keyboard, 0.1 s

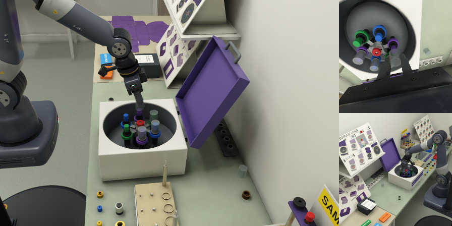R -65 616 857, 26 96 6, -21 -1 98, 27. Base. Camera 792, 3 61 79, 100 -6 0

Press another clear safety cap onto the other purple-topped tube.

> f2 x9
